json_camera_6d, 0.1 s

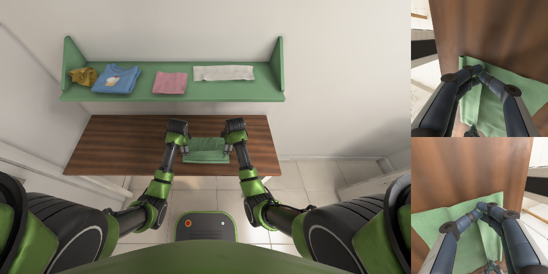R 118 81 878, -7 78 62, -5 62 -78, 0, tips 0 -3 146, 12 3 146, -12 6 148. L -109 90 874, 7 78 62, -3 -62 79, 0, tips 0 5 146, 12 -3 147, -12 -3 146. Base. Camera 1616, 0 -52 -85
{"right": {"position": [0.118, 0.081, 0.878], "rotation": [0.996, 0.085, 0.006, -0.049, 0.621, -0.783], "gripper": 0.000, "thumb": [0.000, -0.003, 0.146], "index": [0.012, 0.003, 0.146], "middle": [-0.012, 0.006, 0.148]}, "left": {"position": [-0.109, 0.090, 0.874], "rotation": [-0.997, 0.074, 0.016, -0.034, -0.618, 0.785], "gripper": 0.000, "thumb": [0.000, 0.005, 0.146], "index": [0.012, -0.003, 0.147], "middle": [-0.012, -0.003, 0.146]}, "base": [0.000, 0.000, 0.000]}

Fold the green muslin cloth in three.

{"right": {"position": [0.118, 0.080, 0.877], "rotation": [0.996, 0.085, 0.005, -0.049, 0.621, -0.783], "gripper": 0.000, "thumb": [0.000, 0.000, 0.141], "index": [0.012, 0.004, 0.144], "middle": [-0.012, 0.004, 0.144]}, "left": {"position": [-0.109, 0.089, 0.873], "rotation": [-0.997, 0.074, 0.015, -0.034, -0.619, 0.785], "gripper": 0.000, "thumb": [0.000, 0.001, 0.141], "index": [0.012, -0.003, 0.144], "middle": [-0.012, -0.004, 0.144]}, "base": [0.000, 0.000, 0.000]}
